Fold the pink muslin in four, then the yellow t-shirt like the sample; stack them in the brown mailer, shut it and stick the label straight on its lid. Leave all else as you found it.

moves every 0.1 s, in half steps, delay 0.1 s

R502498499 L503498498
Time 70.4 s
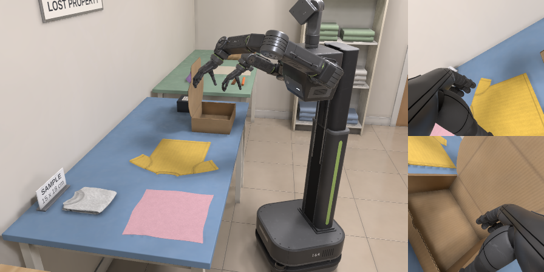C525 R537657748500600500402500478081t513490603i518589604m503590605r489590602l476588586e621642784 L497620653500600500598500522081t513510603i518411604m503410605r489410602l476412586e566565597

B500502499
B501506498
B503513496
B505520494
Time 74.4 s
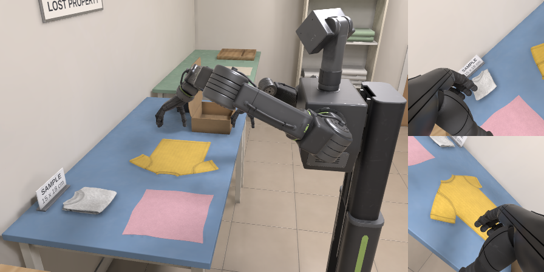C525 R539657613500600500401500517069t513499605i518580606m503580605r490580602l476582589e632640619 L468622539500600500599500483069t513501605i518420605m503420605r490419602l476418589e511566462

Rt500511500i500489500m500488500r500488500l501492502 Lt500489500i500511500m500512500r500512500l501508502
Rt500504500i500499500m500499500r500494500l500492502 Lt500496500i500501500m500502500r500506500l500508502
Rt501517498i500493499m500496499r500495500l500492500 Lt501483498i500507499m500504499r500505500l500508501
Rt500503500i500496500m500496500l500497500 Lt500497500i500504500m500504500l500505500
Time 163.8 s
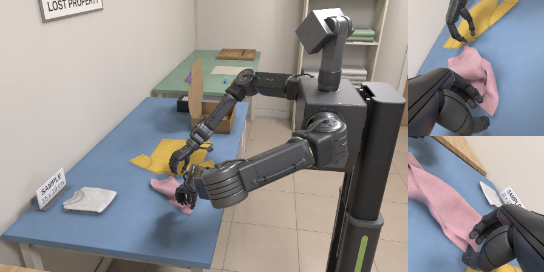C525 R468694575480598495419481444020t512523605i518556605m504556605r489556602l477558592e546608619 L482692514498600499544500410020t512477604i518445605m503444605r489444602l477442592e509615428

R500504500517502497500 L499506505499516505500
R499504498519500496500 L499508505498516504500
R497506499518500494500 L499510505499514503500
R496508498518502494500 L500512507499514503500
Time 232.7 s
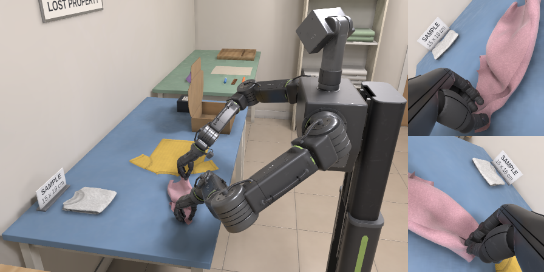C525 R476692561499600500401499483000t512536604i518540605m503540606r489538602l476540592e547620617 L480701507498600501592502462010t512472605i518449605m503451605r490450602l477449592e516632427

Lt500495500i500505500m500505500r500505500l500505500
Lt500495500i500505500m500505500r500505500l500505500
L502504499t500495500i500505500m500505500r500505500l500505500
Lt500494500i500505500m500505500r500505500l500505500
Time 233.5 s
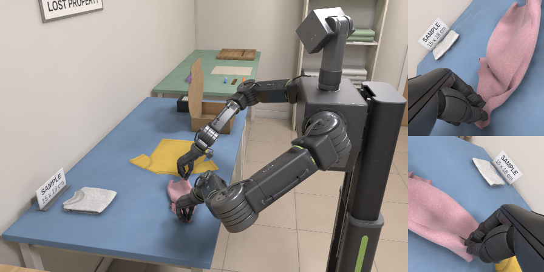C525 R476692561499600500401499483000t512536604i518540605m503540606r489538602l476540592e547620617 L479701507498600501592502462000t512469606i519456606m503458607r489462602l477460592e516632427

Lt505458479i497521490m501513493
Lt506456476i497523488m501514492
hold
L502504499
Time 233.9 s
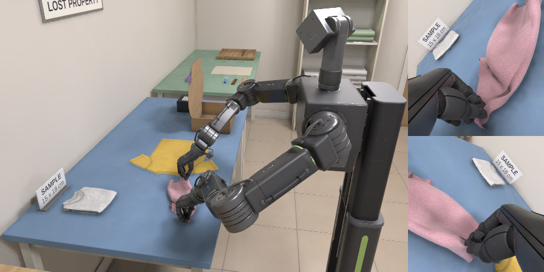C525 R476692561499600500401499483000t512536604i518540605m503540606r489538602l476540592e547620617 L479701508498600501592502462000t513466606i518455606m503458607r490462602l477460592e516632427

hold
hold
hold
L502502499
hold
L502504499
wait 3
L502502499
hold
L502504499
hold
hold
L503498498
L503494498
L501486497
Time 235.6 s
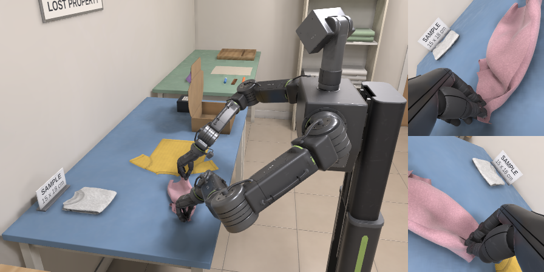C525 R476692561499600500401499483000t512536604i518540605m503540606r489538602l476540592e547620617 L479700508498600501592502462000t514464606i519455606m503462605r490462602l477460592e516632427

L502480499
L502476499
L502474499
L501474497
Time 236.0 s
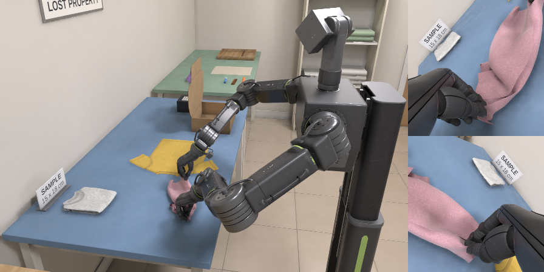C525 R476692561499600500401499483000t512536604i518540605m503540606r489538602l476540592e547620617 L479698507498600501592502462000t514463605i519454607m503463605r490462602l477460592e516631426

L501476497
L502480499
L502482499
hold
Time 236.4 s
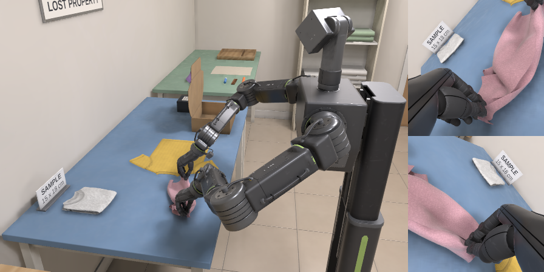C525 R476692561499600500401499483000t512536604i518540605m503540606r489538602l476540592e547620617 L479694507498600501592502462000t514463605i519454607m503463605r490462602l477460592e515629425

hold
hold
hold
R502490496500502500500 L500490496500498500500
R505480492500504500500 L497480490
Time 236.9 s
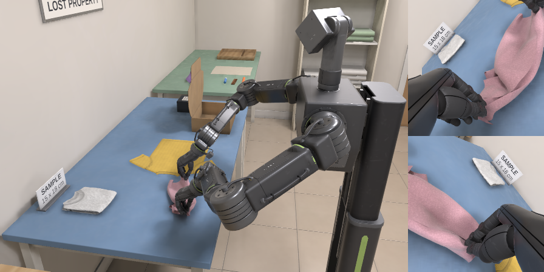C525 R476692561499600500401499483000t512536604i518540605m503540606r489538602l476540592e547620617 L479692507498600501592502462000t514463605i519454607m503463605r490462602l477460592e515628425

R505466488501508502500 L494466485500496500500
R507456484501510502500 L490456480500496500500
R507444480499512503500 L488444477501494502500e499468479
R507436480499514503500 L487436475501492502500e498460478
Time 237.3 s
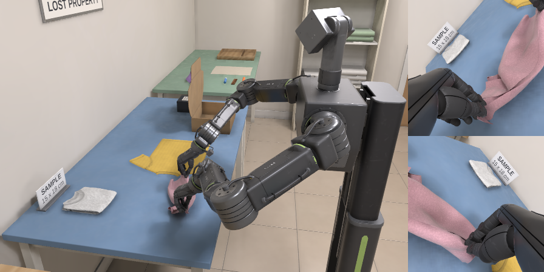C525 R476687559498600500401498487000t512536604i518540605m503540606r489538602l476540592e546618618 L478687505498600501593502463000t514463605i519454607m503463605r490462602l477460592e515626423

R507430480499514503500 L485430474501492502500
R505428481501514502500 L483428475501492502500
R503426482501514502500 L483426475501492502500
R503426482500514500500e483466491 L484426477500492500500
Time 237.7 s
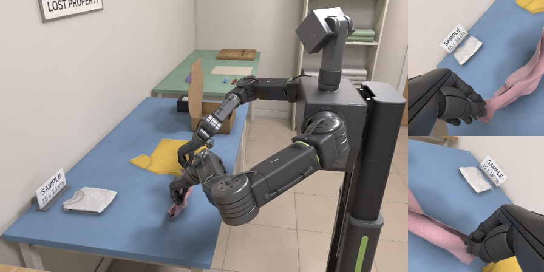C525 R477676556496600500400496496000t512536604i518540605m503540606r489538602l476540592e545615618 L475676501497600501595503468000t514463605i519454607m503463605r490462602l477460592e515619419

R503424482500512500500e483462491 L482424478500494500500
R502424485501512502500e486464492 L482424481500494500500
R503424486501512502500e485458490 L483424482499492503500
R502424487501512502500e484442489 L485424486499492503500e500480496
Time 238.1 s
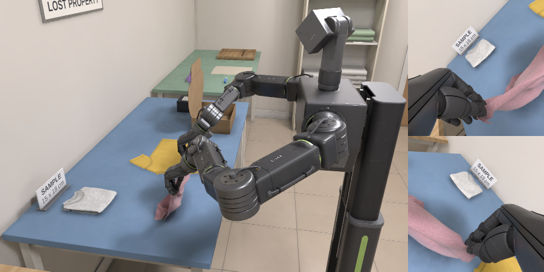C525 R477663553496600500400496503000t511536604i518540605m503540606r489538602l476540592e543609616 L472663497497600502596504472000t514463605i519454607m503463605r490462602l477460592e516613416

R503424489499512503500e485424486 L487424487499492503500e497452495
R501422490499510503500e488412484 L488422488501494502500e493428497
R500422493501510502500e494408482 L489420490501494502500e495414499
R500420493501508502500e498408480 L490420492499494503500e501418502
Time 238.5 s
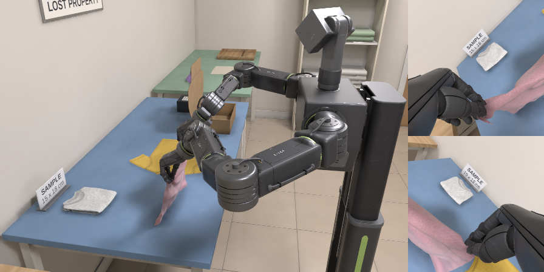C525 R477649551494600500401494511000t511536604i518540605m503540606r489538602l476540592e540597614 L469649494495600501597505476000t514463605i519454607m503463605r490462602l477460592e516605415

R500420496501508502500e504408479 L491420493499494503500e504420502
R500422496499506503500e510410478 L492422495500494504500e508424505
R501430497501506502500e513420478 L495428496e509432504
R501438497501506502500e513432478 L496438498501496502500e508450505
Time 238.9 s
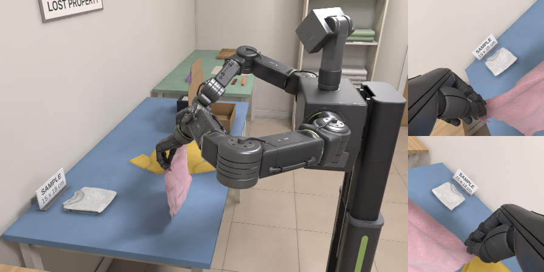C525 R477636550493600501401493515000t511536604i518540605m503540606r489538602l476540592e541580611 L467636493493600502598507480000t514463605i519454607m503463605r490462602l477460592e516590415

R499448498501504502500e510448482 L499450498e506464506
R499462498501504502500e508462486 L500462500499498503500e503472505
R500476500e505478492 L500476500
Re502490496
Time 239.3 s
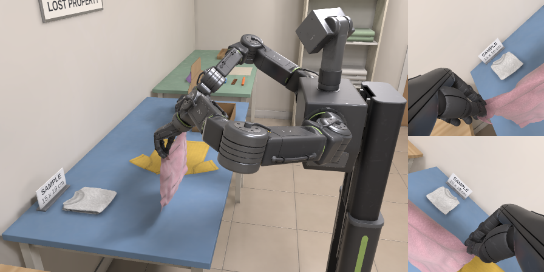C525 R476626549492600501402492518000t511536604i518540605m503540606r489538602l476540592e543570608 L466626492492600502598508482000t514463605i519454607m503463605r490462602l477460592e518582415

hold
hold
hold
hold
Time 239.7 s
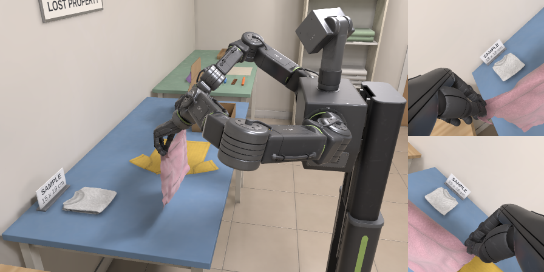C525 R476625550492600502402491518000t511536604i518540605m503540606r489538602l476540592e544568608 L466625492491600502598509482000t514463605i519454607m503463605r490462602l477460592e518582415

hold
hold
L504498502
hold
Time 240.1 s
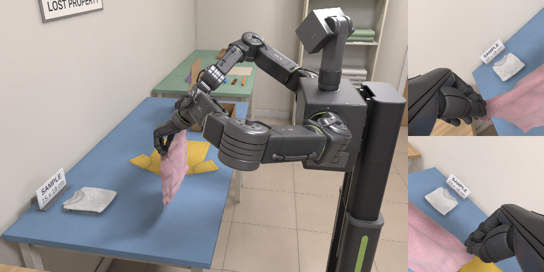C525 R476625550492600502402491518000t511536604i518540605m503540606r489538602l476540592e544568608 L466625492491600502598509482000t514463605i519454607m503463605r490462602l477460592e518582415

hold
hold
hold
hold
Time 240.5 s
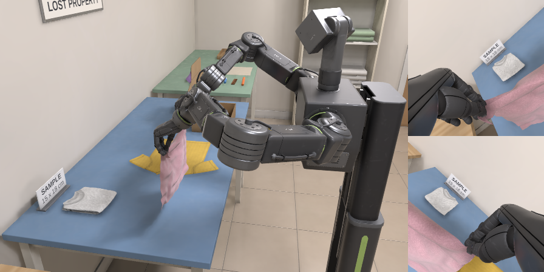C525 R476625550492600502402491518000t511536604i518540605m503540606r489538602l476540592e544568608 L466625493491600501598509482000t514463605i519454607m503463605r490462602l477460592e518581415

hold
hold
R516500495 L514500492e508490493
R529500490 L529500485e517482485
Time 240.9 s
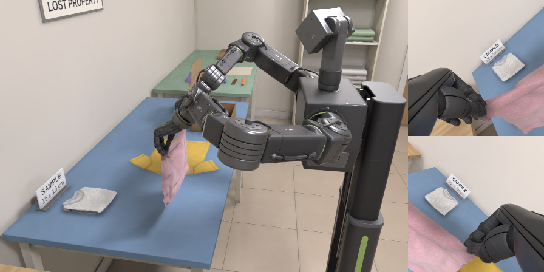C525 R476625549492600502402491518000t511536604i518540605m503540606r489538602l476540592e544568608 L466625493491600502598509482000t514463605i519454607m503463605r490462602l477460592e518581415

R546500484e511482498 L544500476e524486474
R557500482e516470495 L555500472e528494469
R562500484e518468494 L560502476e529492471
R564504486500500500500e518468494 L563504481e528484476
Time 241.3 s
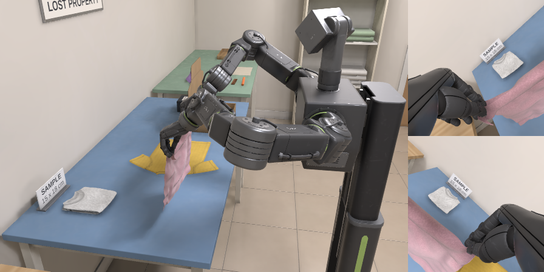C525 R483625547491600502402491518000t511536604i518540605m503540606r489538602l476540592e545566607 L472625489491600502598509482000t514463605i519454607m503463605r490462602l477460592e522579411

R563508488e518468492 L564510486e525480480
R562514491e514474492 L563514488e523480484
R556516492e509484495 L555516491e518488487
R547514493 L544512492
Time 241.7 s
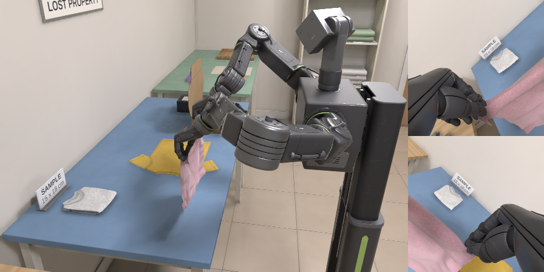C525 R493627545491600501402491518000t511536604i518540605m503540606r489538602l476540592e549560606 L483627486491600502598509482000t514463605i519454607m503463605r490462602l477460592e527576407

R529510494 L530508496
L515504498
R504500500
hold
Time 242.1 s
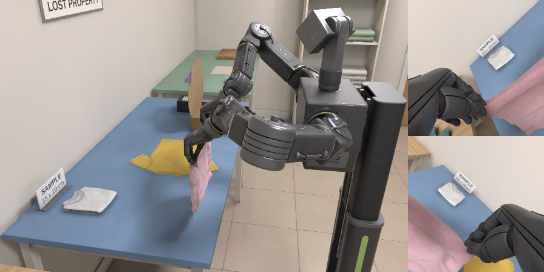C525 R499629543491600502402491518000t511536604i518540605m503540606r489538602l476540592e549559606 L488629485491600502598509482000t514463605i519454607m503463605r490462602l477460592e529576406

hold
hold
hold
hold
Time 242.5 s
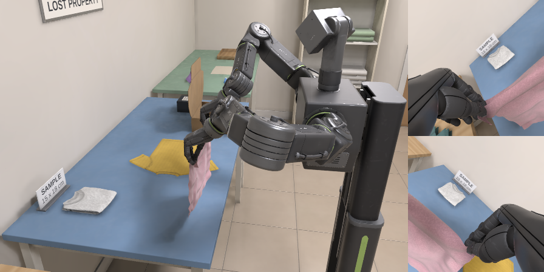C525 R499629544491600502402491518000t511536604i518540605m503540606r489538602l476540592e549559606 L488629485491600502598509482000t514463605i519454607m503463605r490462602l477460592e529576406

R501500502 L501500502
R499506503 L498506501
R495512503 L494512501
R488522503 L488520503502498499500
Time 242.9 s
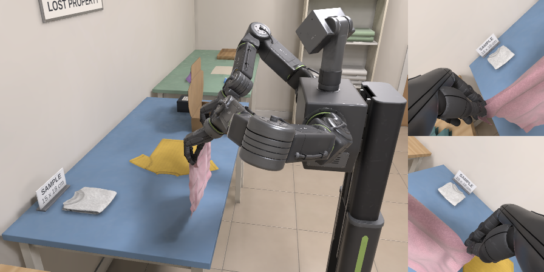C525 R499629544491600502402491518000t511536604i518540605m503540606r489538602l476540592e549559606 L488629485491600502598509482000t514463605i519454607m503463605r490462602l477460592e528576406

R480528505 L480526505
R474532506 L474532506
R470534508 L469534507
R466532509500500500500 L465530507
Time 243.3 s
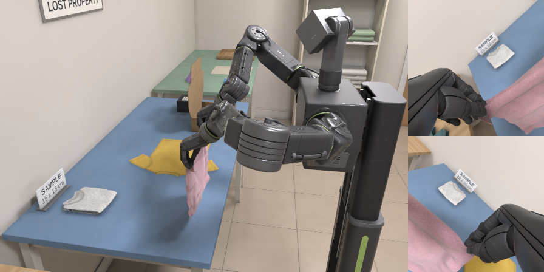C525 R496634544492600502402491518000t511536604i518540605m503540606r489538602l476540592e546562606 L485634486492600502598508483000t514463605i519454607m503463605r490462602l477460592e526578407

R463530508 L462528506500500500500
R458524508499500498500e483518494 L458526508499500498500
R457522509e483516491 L457524509
R455522510 L456522508
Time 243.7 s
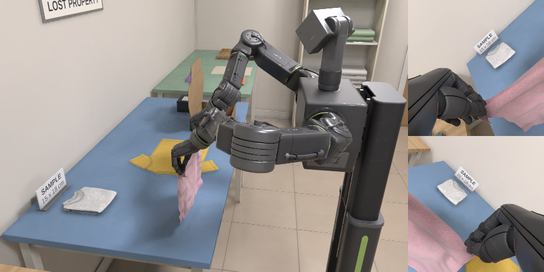C525 R489639546492600502402492518000t511536604i518540605m503540606r489538602l476540592e543566605 L478639487493600502598507483000t514463605i519454607m503463605r490462602l477460592e523580410

R455522510500500500500 L456520508500500500500e481502523
R455522510500500500500 L456522508
R457522509 L457522509500500500500
R457522509500500500500 L457522509
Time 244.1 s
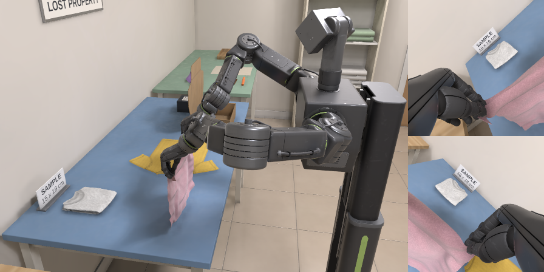C525 R480643547494600501402494518000t511536604i518540605m503540606r489538602l476540592e540570604 L469643489494600502598506482000t514463605i519454607m503463605r490462602l477460592e519581414

R457522509 L457522509499500498500
R458520508499500498500 L458520508
R463518508e485514486 L463518508
R471514506 L471512506
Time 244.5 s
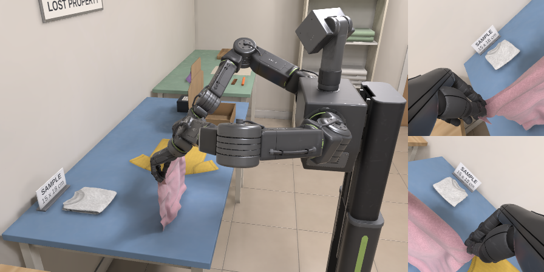C525 R472648549495600501402495518000t511536604i518540605m503540606r489538602l476540592e537574602 L461648490495600501598505482000t514463605i519454607m503463605r490462602l477460592e516583418

R480510505 L479510503
R489504502
hold
L503498501500500500500
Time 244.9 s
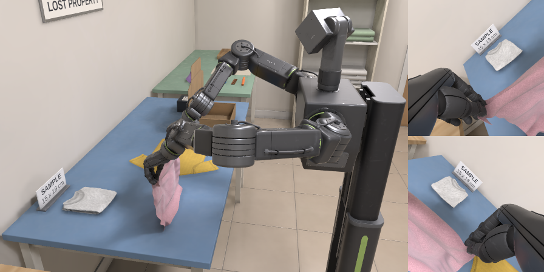C525 R468650550495600501402495518000t511536604i518540605m503540606r489538602l476540592e535575600 L457650491495600501598505482000t514463605i519454607m503463605r490462602l477460592e514585421

L503498501
hold
hold
hold
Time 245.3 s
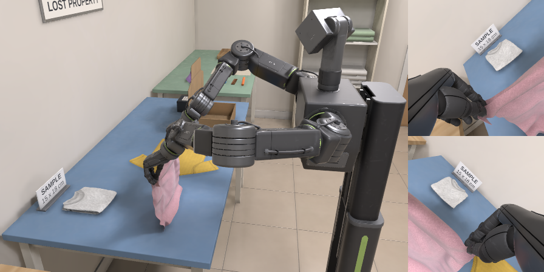C525 R467650550495600501402495518000t511536604i518540605m503540606r489538602l476540592e535575600 L456650491495600501598505482000t514463605i519454607m503463605r490462602l477460592e514585421

hold
hold
R499502503 L498502501
R493506504 L492506502
R485512506 L486510504
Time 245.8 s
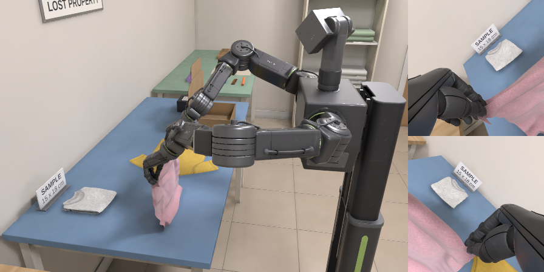C525 R467650550495600501402495518000t511536604i518540605m503540606r489538602l476540592e535575600 L456650491495600501598505482000t514463605i519454607m503463605r490462602l477460592e514585421

R479516508 L481514507
R475520508 L475520508
R471522510500500500500 L470522508500500500500e482510529
R469526511499500498500 L467526510e482512532
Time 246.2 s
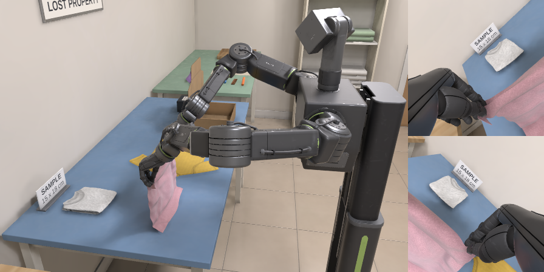C525 R463653551495600501402495518000t511536604i518540605m503540606r489538602l476540592e533578599 L452653492496600501598504482000t514463605i519454607m503463605r490462602l477460592e512586423

R465530512 L465530512e481514535
R463532513 L463532513500502500500
R463532513500502500500 L462532511
R463532513e481550488 L462532511499500498500
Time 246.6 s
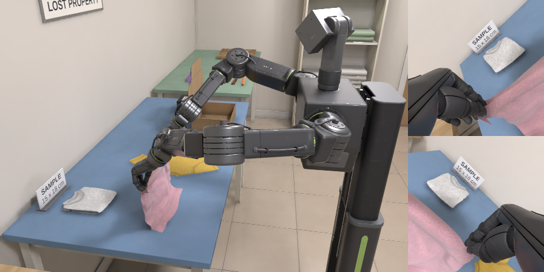C525 R456659553496600500402496518000t511536604i518540605m503540606r489538602l476540592e531582597 L445659494497600501598504482000t514463605i519454607m503463605r490462602l477460592e509589429

R463532513501500497500e484552489 L463532513
R463534513e484548484 L463532513499500498500
R464534514499500498500e482542478 L463534513
R463534513e486536476 L465532512499500498500
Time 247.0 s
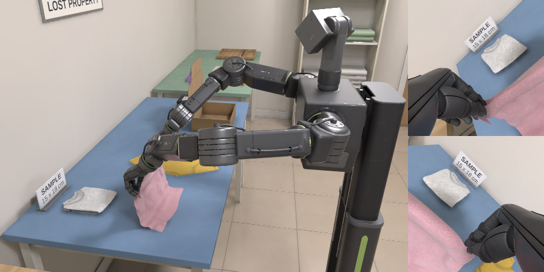C525 R449665555498600500402498518000t512536604i518540605m503540606r489538602l476540592e528590595 L438665497498600500598502481000t514463605i519454607m503463605r490462602l477460592e506593435

R463536513499500498500 L465534512
R466536513 L465534512
R466536513 L465536512502500499500
R463538515 L463538513
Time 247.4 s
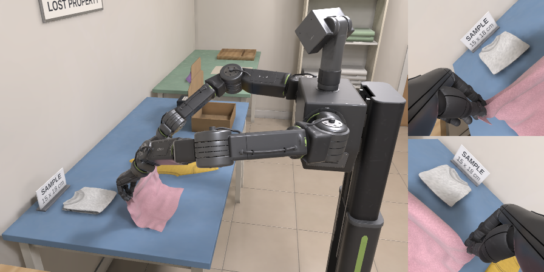C525 R443672557500600500402500518000t512536604i518540605m503540606r489538602l476540592e525596591 L431671499500600500598500482000t514463605i519454607m503463605r490462602l477460592e504598442

R462538514 L462540514
R466538513e490562464 L466538513
R477536512500502500500 L477534512
R500530507500502496500 L501528506498500497500
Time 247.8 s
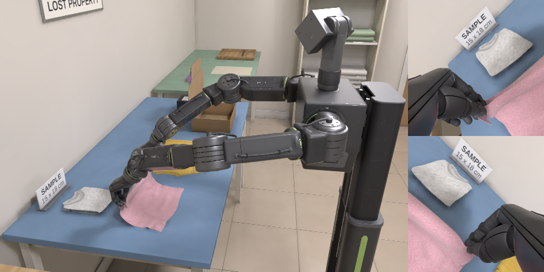C525 R436678559500600500402500518000t512536604i518540605m503540606r489538602l476540592e523605585 L425678501501600501598500481000t514463605i519454607m503463605r490462602l477460592e502606450

R524522502499500491500 L524522502498500492500
R545518497500500488500 L544518495497498488500
R553518494499500487500 L551516493496498486500
R550518494496500486500 L549518492496500486500e502496487
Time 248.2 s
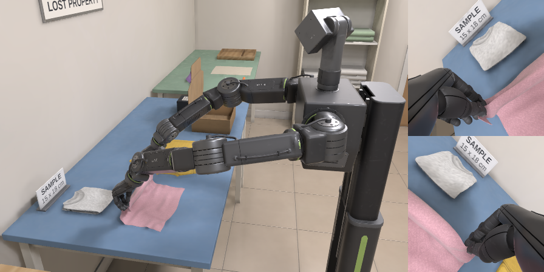C525 R439683560505600499402506518000t512536604i518541605m503540606r489538602l476540592e524608585 L429683501506600499598494482000t514463605i519454607m503463605r490462602l477460592e502608452

R544520495496500486500 L544520495497500488500e502498492
R537520496497500488500 L536520495497500488500
R531518498498500489500 L530516496498500489500
R526514496499500491500 L525514495499500491500
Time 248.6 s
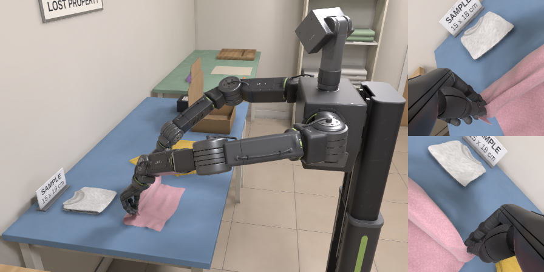C525 R447687559513599497403513518000t512536604i519541605m503540606r489538602l476540592e525608589 L436687500513599498597487482000t514463605i519454607m503463605r490462602l477460592e503607449

R519510496 L520510498499500494500
R512506497500500496500 L513506499t504462477
L509502499
hold
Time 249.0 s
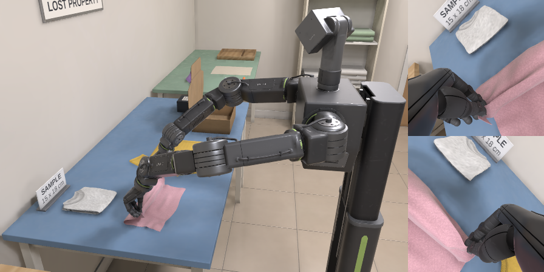C525 R449689558517599497403517518000t512536604i519541605m503540606r489538602l476540592e525609590 L438689500517599497597483482000t514463605i519454607m503463605r490462602l477460592e503608449

hold
L502498499
R504498500 L503498498
R513502499 L511502498501500497500
R522506498501500497500 L520506498500500496500
R532508495500500496500 L527510495499500494500
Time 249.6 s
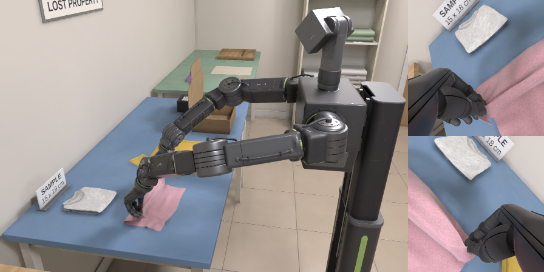C525 R450689558517598497403517518000t512536604i519541605m503540606r489538602l476540592e525609590 L439689500517598497597483482000t514462605i519454607m503463605r490462602l477460592e503608448

R538510494499500494500 L534512494499500494500
R540512493499500494500 L535512493499500494500
R543514493498500492500 L535512493499500494500
R538512494e502500508 L534512494499500494500
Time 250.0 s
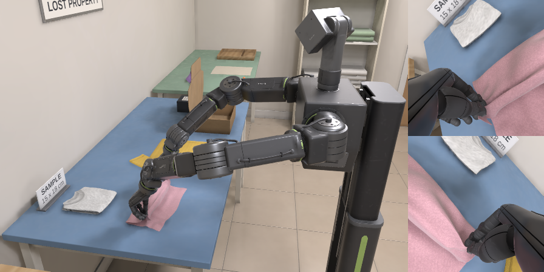C525 R457691557520598496404521518000t512537604i519541605m503540606r489538602l476540592e527609593 L445691499521598496596479482000t514462605i519454607m503463605r490462602l477460592e503608445

R532510495499502494500e503496505 L529510494499500494500
R521504497 L519506496
R513502499501500497500 L511502498
hold
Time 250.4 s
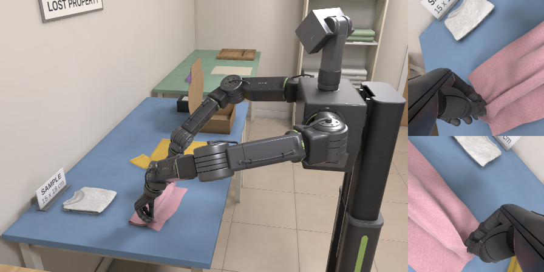C525 R461693556523597495405524518000t512537604i519541605m503540606r489538602l476540592e527608594 L449693498524597496595476483000t514462605i519454607m503463605r490462602l477460592e504608444

R503498501
hold
L502498499
hold
R503492501501502502500 L497492502501504502500e498494508
R502484503500506504500 L491484505500506504500
